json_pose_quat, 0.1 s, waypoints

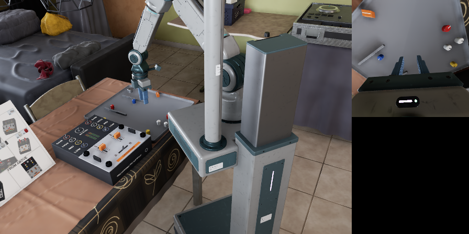R 476 232 81, 0 0 -100, -99 -14 0, 35. Base. Camera -800 528 842, 78 -28 -56, -37 -93 -6
{"arm": {"position": [0.476, 0.232, 0.081], "rotation": [0.002, -0.756, 0.654, 0.001], "gripper": 0.035}, "base": [0.000, 0.000, 0.000]}

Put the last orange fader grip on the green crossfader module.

{"arm": {"position": [0.585, 0.136, 0.055], "rotation": [0.000, -0.697, 0.717, -0.003]}}
